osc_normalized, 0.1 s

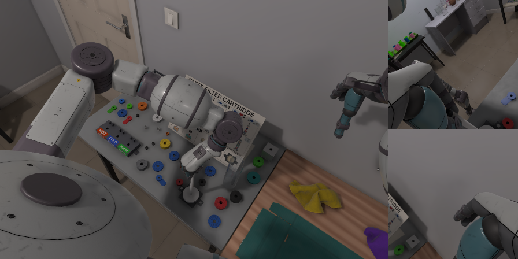R 616 -437 566, 0 -1 -100, 100 0 0, 119, tips 21 -14 152, 30 130 154, 6 130 155. L 465 -74 243, 0 -2 -100, 78 -63 1, 0, tips 22 -44 152, 25 -70 155, 9 -55 79. Base. Camera 69 -169 1063, 57 15 -81, 31 -95 4

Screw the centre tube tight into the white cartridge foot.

[0.000, 0.000, 0.000, 0.000, 0.000, 0.000, -1.00, 0.000, 0.000, 0.000, 0.000, 0.000, 0.000, 0.000, 0.000, 0.000, 0.000, 0.000, 0.000, 0.004, 0.001, -0.062, 1.00, 0.000, 0.000, 0.000, 0.000, 0.000, 0.000, 0.000, 0.000, 0.000, 0.000, 0.000, 0.000]
